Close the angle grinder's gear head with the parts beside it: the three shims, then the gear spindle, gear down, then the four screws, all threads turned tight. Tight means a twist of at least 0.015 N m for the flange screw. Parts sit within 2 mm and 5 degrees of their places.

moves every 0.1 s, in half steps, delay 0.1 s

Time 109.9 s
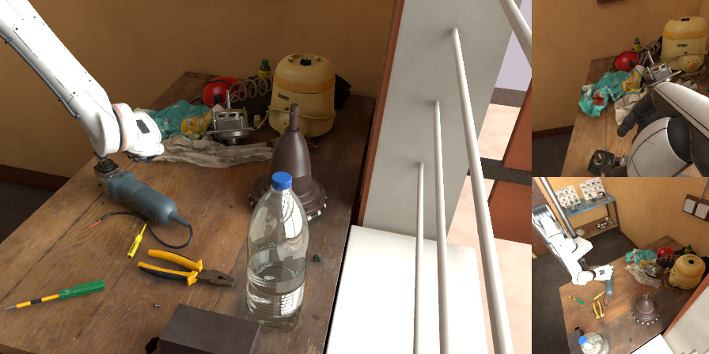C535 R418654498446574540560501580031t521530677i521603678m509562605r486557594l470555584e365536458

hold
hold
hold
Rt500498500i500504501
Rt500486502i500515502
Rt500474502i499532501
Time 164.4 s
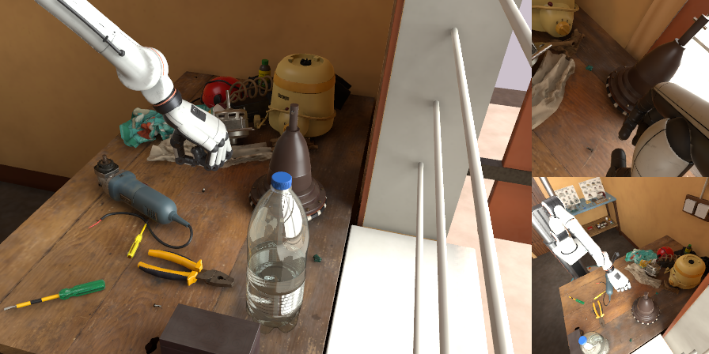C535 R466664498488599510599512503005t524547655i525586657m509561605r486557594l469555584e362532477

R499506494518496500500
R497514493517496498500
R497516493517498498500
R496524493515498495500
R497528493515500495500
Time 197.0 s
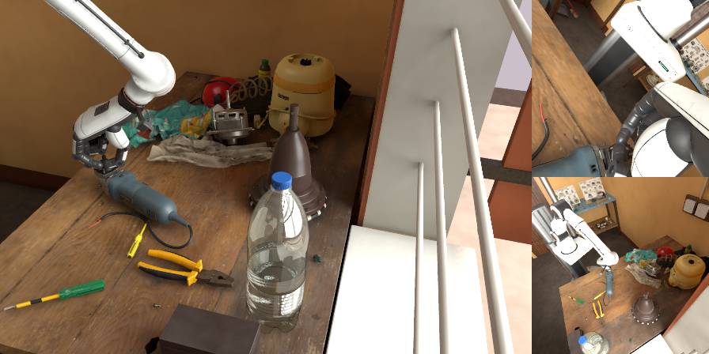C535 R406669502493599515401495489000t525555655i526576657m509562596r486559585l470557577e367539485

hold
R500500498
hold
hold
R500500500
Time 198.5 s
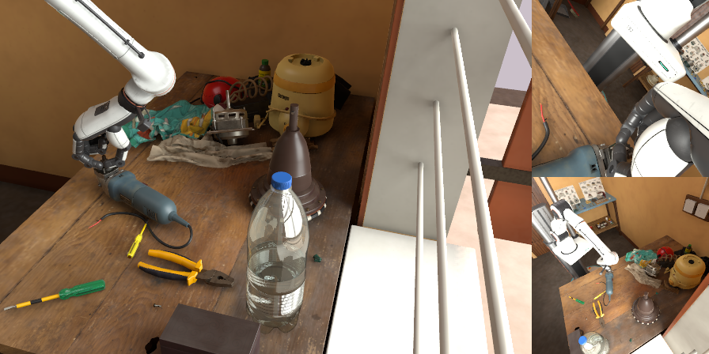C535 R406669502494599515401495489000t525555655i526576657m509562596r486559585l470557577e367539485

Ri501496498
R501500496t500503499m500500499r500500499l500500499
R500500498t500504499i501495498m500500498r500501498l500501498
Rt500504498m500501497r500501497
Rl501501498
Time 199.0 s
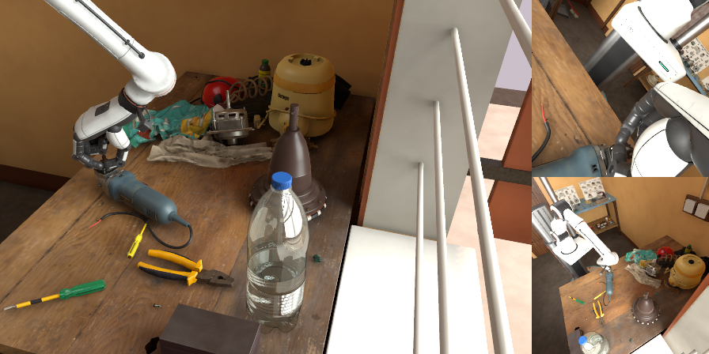C535 R406669502493599515401495489000t525555655i527575657m509562594r486560584l469558576e367539485

R498498501m500500498
hold
R498500500i501496498m500500499r500500499
Rt500502499i500497498m500500501r500500501l500500501
Rm500500503l500499502
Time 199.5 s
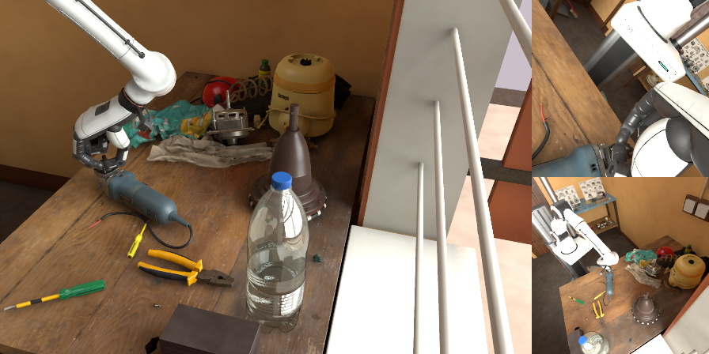C535 R406669502493599515401495489000t525555655i527575658m509563592r486560582l469558574e367539485

Rr500499502
Rm500500503r500499502l501499502
hold
R498498500
hold
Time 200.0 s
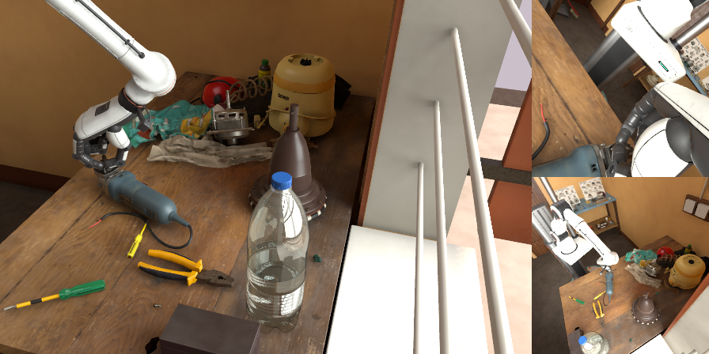C535 R406669502493599515401495489000t525555655i526575657m509562596r486559585l469557577e367539485

R499498498
hold
R497498497
R497498497
hold
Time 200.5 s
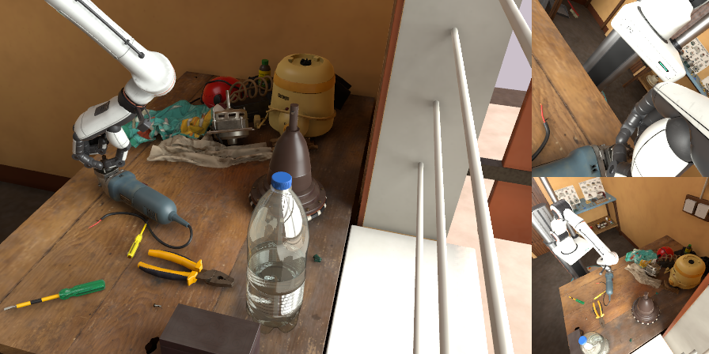C535 R406669501493599515401495489000t525555655i526575657m509563596r486559585l469557577e367539484

hold
hold
hold
R500498500
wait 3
R499500498
hold
hold
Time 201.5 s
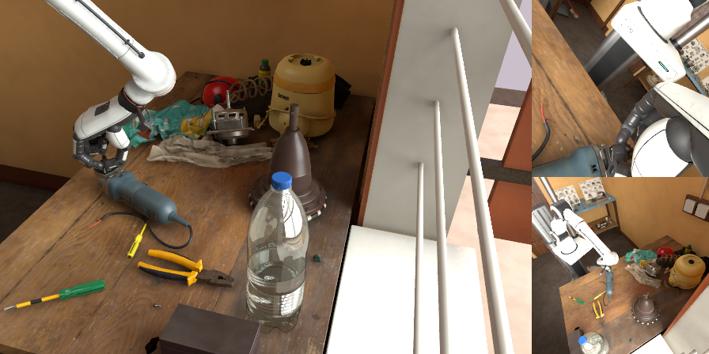C535 R406669501493599515401495489000t525555655i526575657m509563596r486559585l469557577e367539484

hold
hold
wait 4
R498498500
R498496500
hold
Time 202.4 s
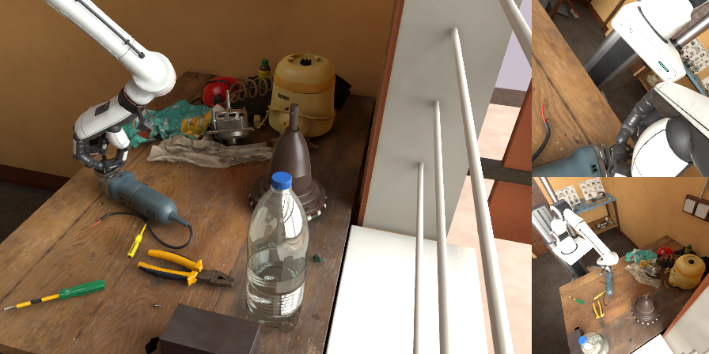C535 R406669501493599515401495489000t525555655i526575657m509563596r486559585l469557577e367539484

R496498501
hold
hold
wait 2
R499500498
R499502498
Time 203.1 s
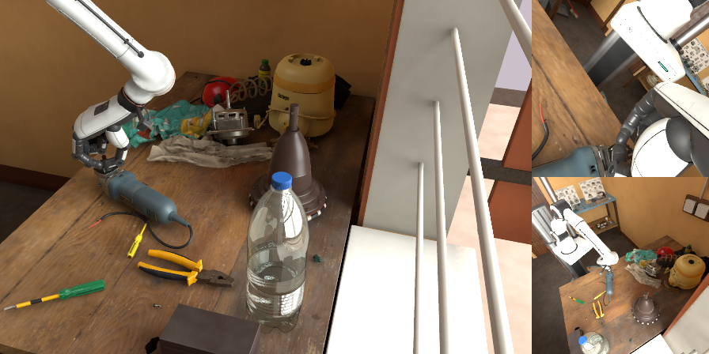C535 R406669502493599515401495489000t525555655i526575657m509563596r486559585l469557577e367539485

hold
R498500500
R498500500
R498502500
hold
R499502498
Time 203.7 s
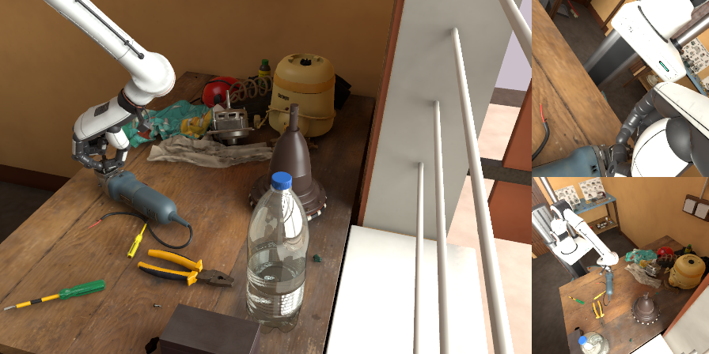C535 R406670502493599515401495489000t525555655i526575657m509563596r486559585l469557577e367539485

hold
R498502500
hold
hold
hold
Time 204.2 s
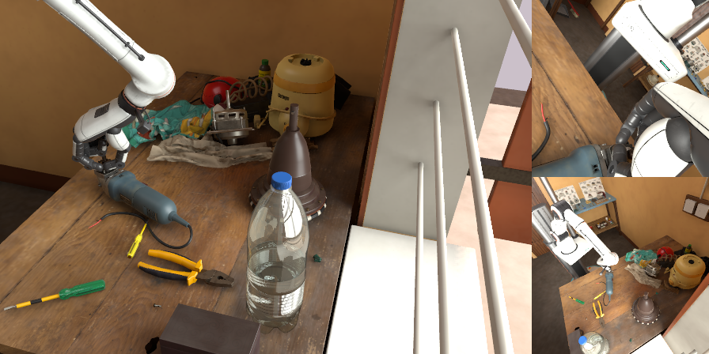C535 R406670502493599515401495489000t525555655i526575657m509563596r486559585l469557577e368539485

R499500498506500499500
R499500498515500499500
R499500496523500499500
R499498494525500498500
R497500493525502498500
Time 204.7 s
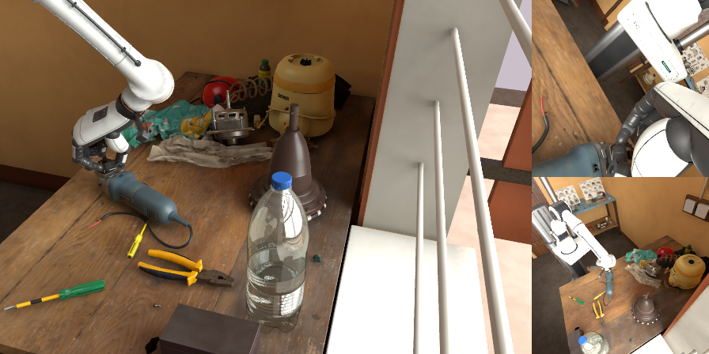C535 R406670502494595530401497489000t525555655i526575657m509563596r486559585l469557577e368539481

R497500493525502498500
R499500496519500498500
R499500498
hold
R498498500500500500500
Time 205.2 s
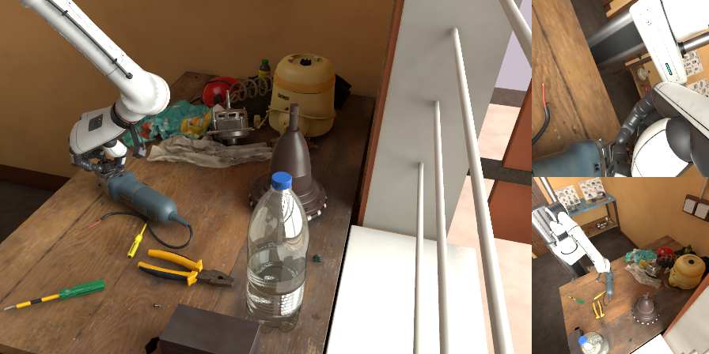C535 R406670502495591542401500489000t525555655i526576657m509563596r486559585l469557577e368538477

Rt501503499i501496498
Ri501497498
hold
hold
Rr500500501
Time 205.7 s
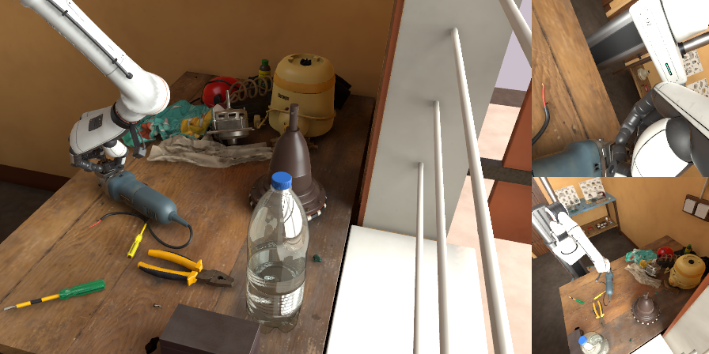C535 R406670502495591542401500489000t525555655i527576657m509563596r486559586l470557577e368538477

R500500498
R500500500
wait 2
R498500500i500496498
R496500499r500500499
Ri501495498m500500499r500500498l500501499
R496500499i501496498m500500498r500501498l500501498
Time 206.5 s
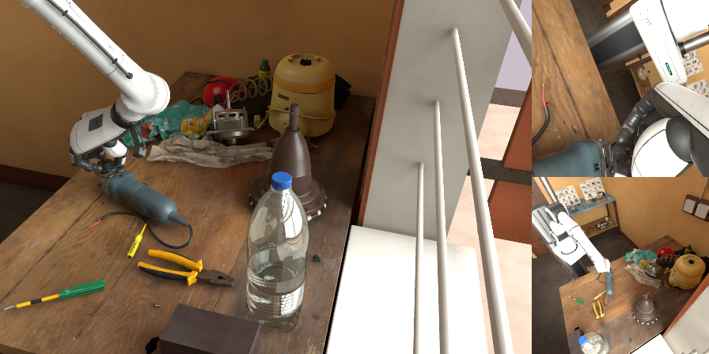C535 R406670502495591542401500489000t525555655i526576657m509563596r486559585l469557577e368538477

R497500497m500500499r500500499l501500499
R499500498m500500501r500500501l501499501
hold
R500500498
Rt501504498m500500499r499500499l500501499
Ri501495498m500500498r499501498l500501498
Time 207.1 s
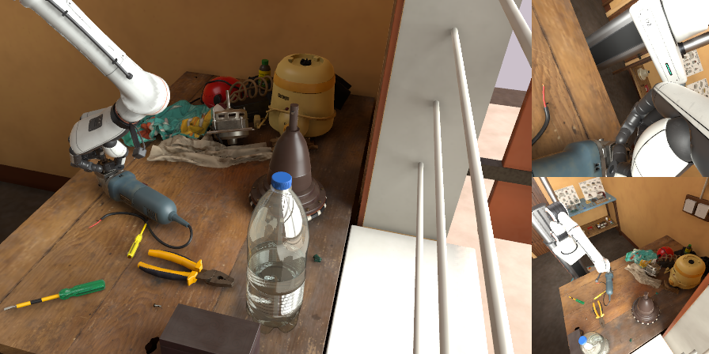C535 R406670502495591542401500489000t525555655i527576657m509563595r486559585l470557577e368539477

R500498500m500500497r500501497
Rl501501498
R500500500
R499500498
hold
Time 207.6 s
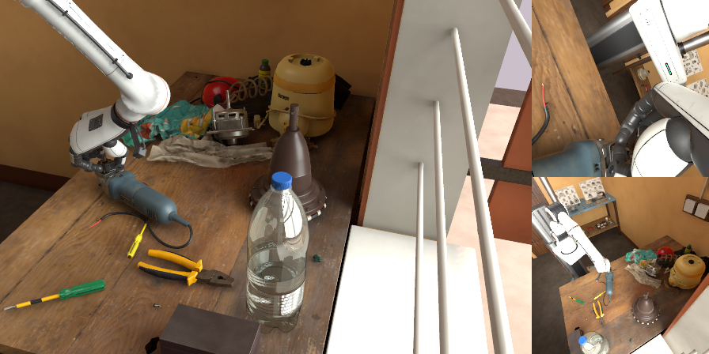C535 R406670502495591542401500489000t525555655i527575657m509563592r486560582l470559574e368538477

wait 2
Rt500502499i500498499
Rt500499500i500499500
Ri500501500
Rt500498500i500502500
Rt500497500i500503500
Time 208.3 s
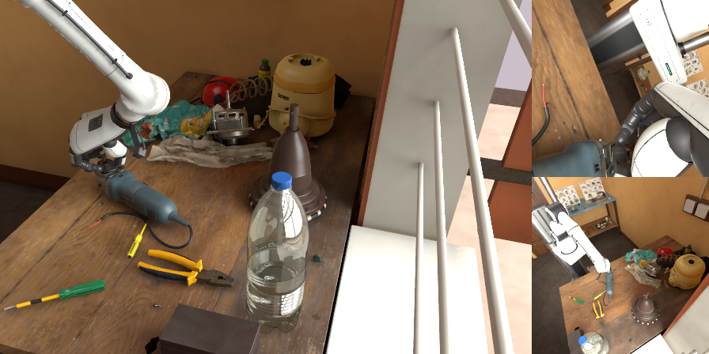C535 R406671502495591542401500489000t525554655i527576657m509563592r486560582l470559574e368539477

Rt500497500i499505500m500500503r500499503l500499502
Rt500499500m500499508r500498507l501497504
Rm500500509r500499505l501497505
Rm499500507r499501505l501497504
R498496500i500500499r500500503l500500502
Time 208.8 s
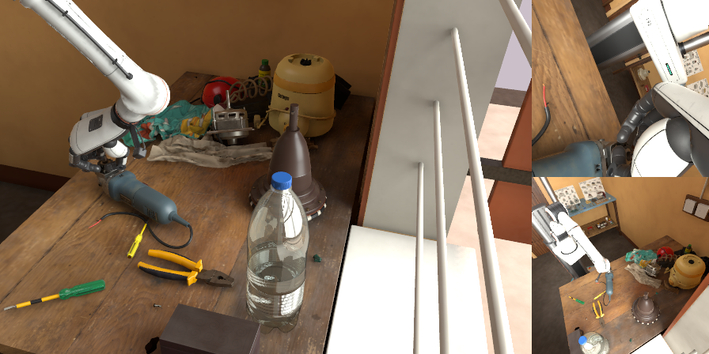C535 R406671502495591542401500489000t525552655i526581657m509562601r486558588l470555579e368538477

Rm500500503r500500503l500500503
R498494500m500500503r500500502
R498494500r500499502l500500503
Rr500499502
hold
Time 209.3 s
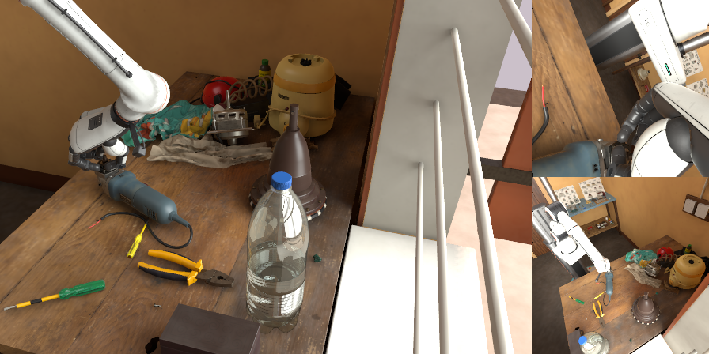C535 R406670502495591542401500489000t525552655i526582657m509562605r486558593l469555583e368538477

Rl501500501
hold
R497498497495500503500
R493496496486502507500
R491494496482502508500
R491496496482500508500
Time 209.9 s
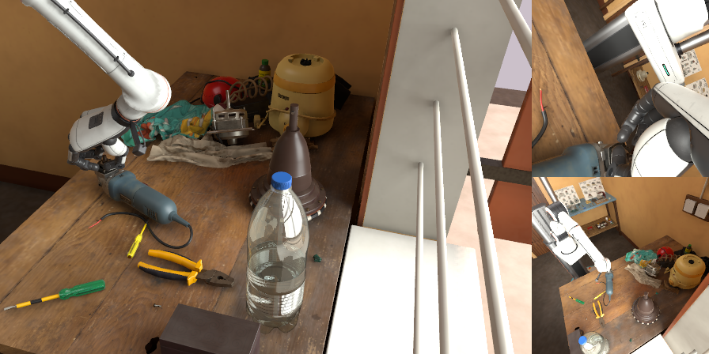C535 R405669501493593536401496490000t525552655i526582657m509562605r486558594l470555585e368539478

R493498496486500507500
hold
hold
hold
R497500497
R497502497
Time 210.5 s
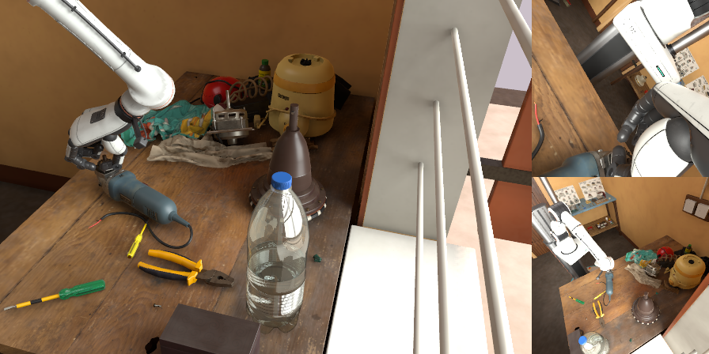C535 R404669500489595528401491491000t525552655i526582657m509562605r486558594l470555585e369540480

hold
R498502500
R498502500
R498502500
R498502500
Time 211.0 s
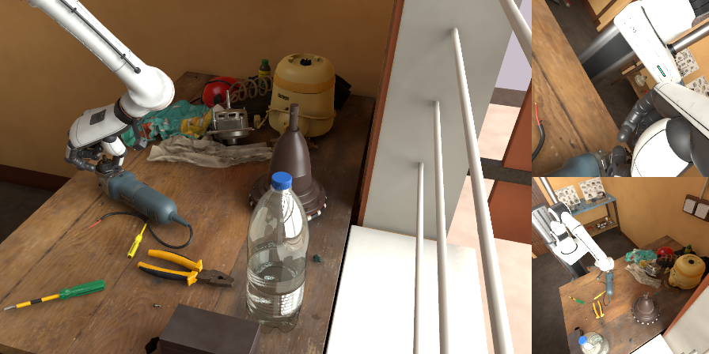C535 R403670500489595528401491491000t525552655i526582657m509562605r486558594l470555585e369540480

R498502500
R498498500
hold
hold
hold
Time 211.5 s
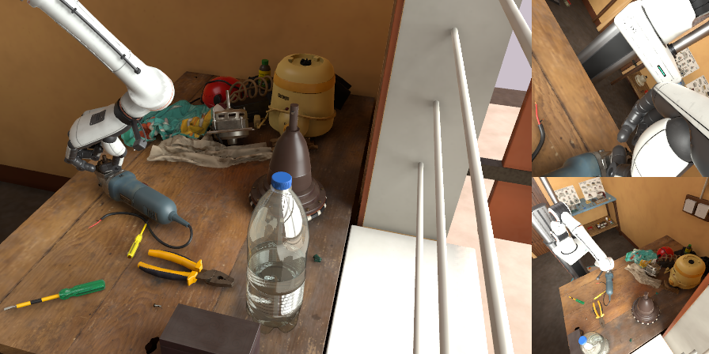C535 R403670500489595528401491491000t525552655i526582657m509562605r486558594l470555585e369540480

Rt500500499
hold
hold
R499500498
R499502498
hold
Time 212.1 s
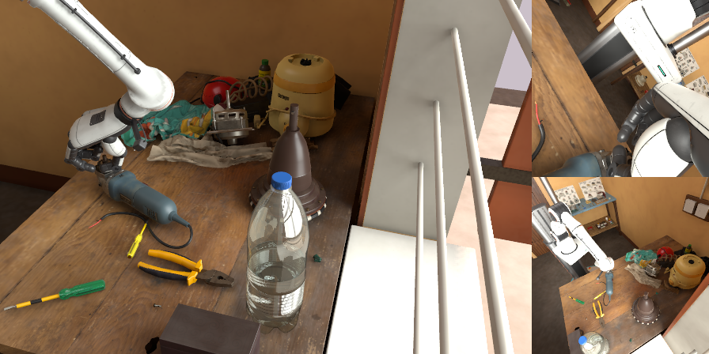C535 R403671500489595528401491491000t525552654i526582657m509562605r486558594l470555585e369540480

Rt500500501
hold
hold
Rt499499501
hold
hold
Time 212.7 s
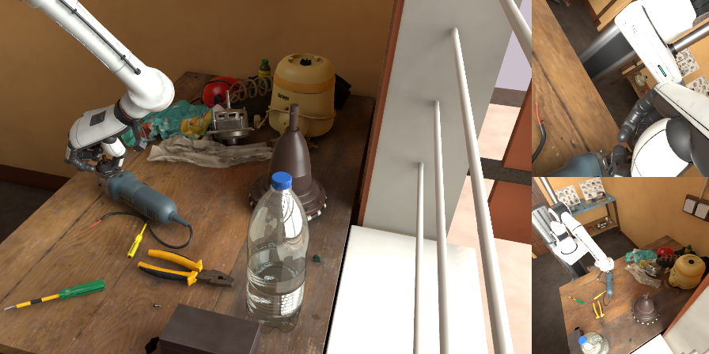C535 R403671500489595528401491491000t525553654i526582657m509562605r486558594l470555585e369540480

hold
hold
hold
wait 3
R503496503499500494500
R509494506501500488500
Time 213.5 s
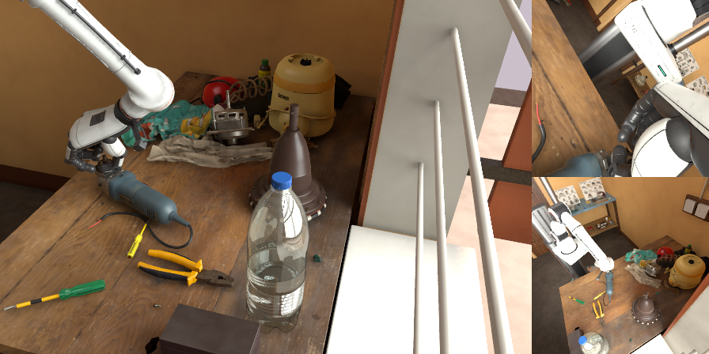C535 R404670500491595528401493491000t524552655i526582657m509562605r486558594l470555585e368539480

R509496506501502488500
R507498504502502492500
R504498501501500496500
hold
R498498500500500498500
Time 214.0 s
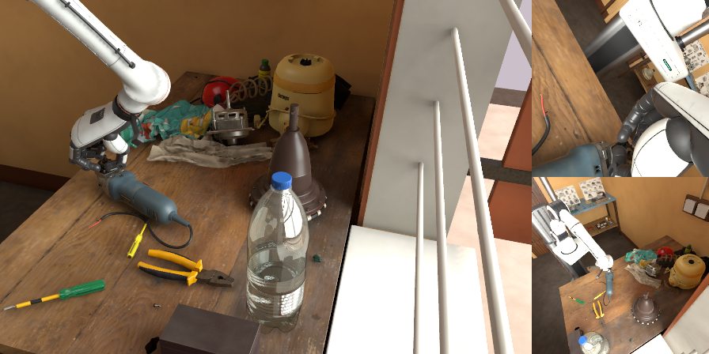C535 R406670501497596529400499491000t524552655i526582657m509562605r486558594l470555585e367537480

hold
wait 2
R499500498
R499502498
R498504500
hold
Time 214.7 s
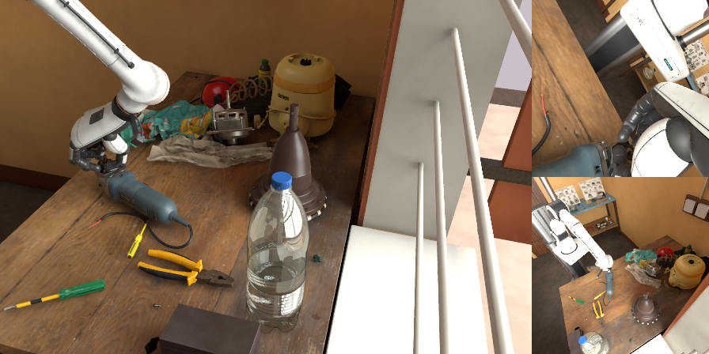C535 R406671501498596529400500491000t524552655i526582657m509562605r486558594l470555585e367537480

R498500500
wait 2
Rt500505499i500495500
hold
Rt500505500i500495500
Rt500499500i500499500
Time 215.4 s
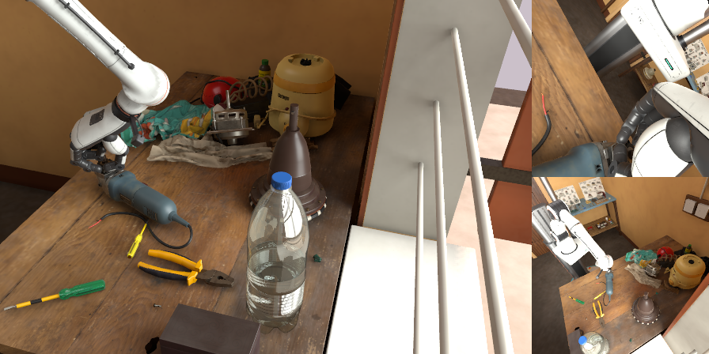C535 R406671501498596529400500491000t524556655i526578657m509561605r486558594l470555585e367537480

Rt501501499i501498499m500500498r500500498l500501498
Rt501502499i501497499m500500496r500500496l500501497
Ri500497499m500500495r500500496l501500496
Rm500500495r500500496l501501496
Rm500500496r500501496
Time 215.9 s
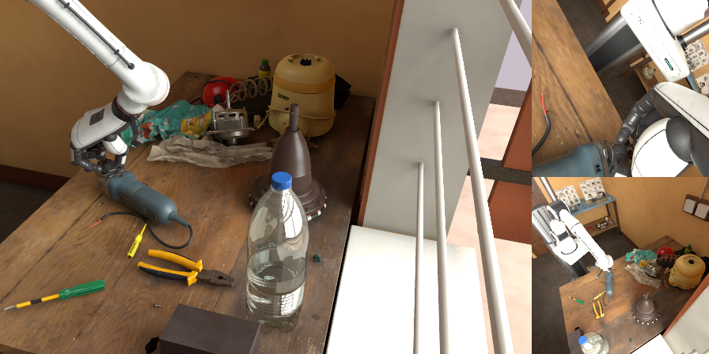C535 R406671501498596529400500491000t524556655i526577657m509562600r486558589l470556580e367537480

R499500498t501505498i501496498m500500496r500501496l500501497
R499500498500502500500t501505497i501495497m500500496r500501496l500501497
R499502498500510500500m500500496r499501496l500501497
R499502498500524500500t501506497i501494497m500500496r499501496l500501497
R497500497500534500500m500501496r499501497l500501497
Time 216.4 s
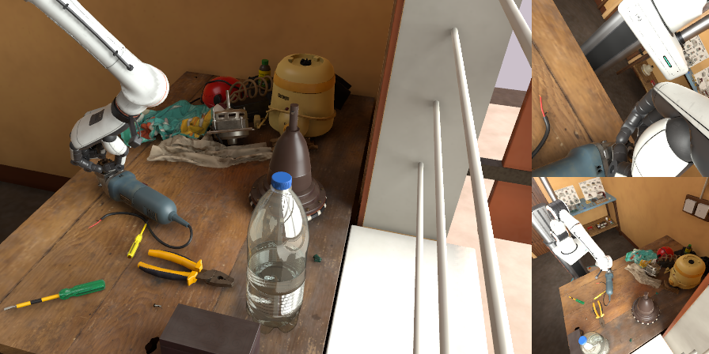C535 R406671501500596529400500500000t524556654i526577657m509562593r486559583l469558575e366537479

R496500499500538500500r500501497
R496500499500538498500m500502498r500502498l500501498
R496500499502538499500
R496500499502528500500
R496500499502514500500
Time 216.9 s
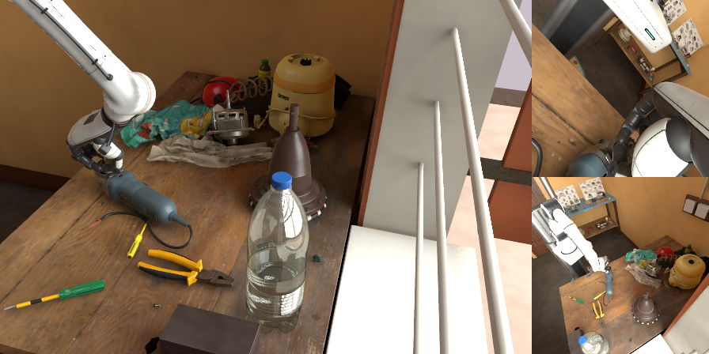C535 R407671501509596527406500533000t524555655i526577657m509564590r486561580l469559572e363533474

hold
hold
R498500500500498500500t501505498i501496498m500500499
R499500498500492500500t500502499i500499499m500500499
R499500498500468500500t500499500i500501500m500500501
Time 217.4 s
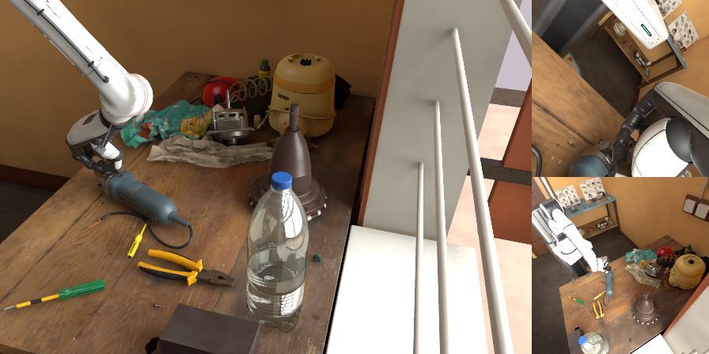C535 R406671501509596528405500532000t524556655i526577657m509564589r486561580l469559572e363534474

R500500498500444500500t500498500m500500501
R502500500500432500500t500497500i500502500
R502500500500430500500t500499500i499503500m500500503r500499502l500499502
R502500500498428500500m500498507r500496505l501498505
R502500500498434500500i500501500m500498510r500497509l502496506
